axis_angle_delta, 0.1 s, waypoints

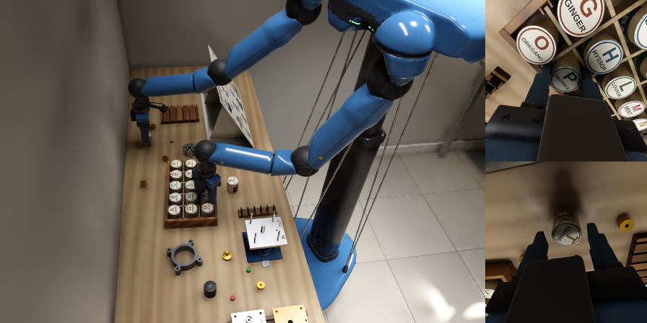R 601 -445 907, 0 0 -100, -25 -97 0, 59. L 486 -38 901, 0 0 -100, 44 -90 0, 42. Base. Camera 798 842 2017, -32 -63 -71, -91 41 5

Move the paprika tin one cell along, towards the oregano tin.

right position: 0.0 0.0 0.0
left position: 0.0 0.0 0.0; rotation: 0.38 0.14 0.92 0.5; gripper: 5.9
base: 0.0 0.0 0.0
